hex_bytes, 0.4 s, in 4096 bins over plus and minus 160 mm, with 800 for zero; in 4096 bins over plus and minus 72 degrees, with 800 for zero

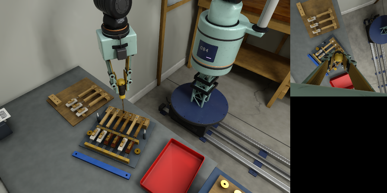R -93 558 605, 0 100 0, 93 0 36, 31. Base. Camera 785, 1 72 70, 100 -1 0

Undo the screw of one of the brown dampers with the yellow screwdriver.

80A7F480B7FB80843AE06800800800
